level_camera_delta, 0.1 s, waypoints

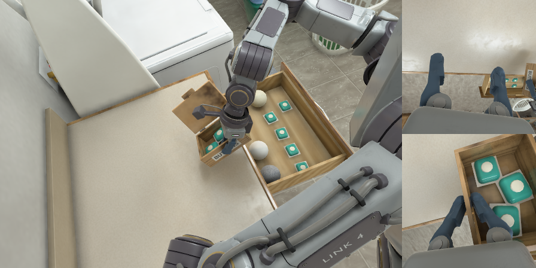R -48 638 358, -29 92 -25, -17 21 96, 5. L -88 517 47, -8 99 6, -18 -7 98, 72. Base. Camera 1675, -15 83 53, 98 18 0

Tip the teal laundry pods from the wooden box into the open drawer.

R532487563499508474495 L500500500500500500500 B500499500
